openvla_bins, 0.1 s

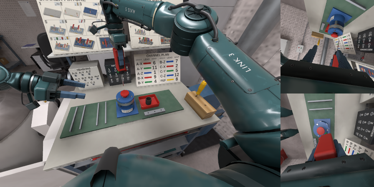R -101 -164 470, 0 75 67, -42 -60 68, 42. L -241 -13 384, 79 14 60, -40 -61 68, 64. Base. Head -15 42. Camera 520, 0 -74 -67

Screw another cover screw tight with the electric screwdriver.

128 132 132 128 128 128 74 128 128 128 128 128 128 148 128 128 128 128 128
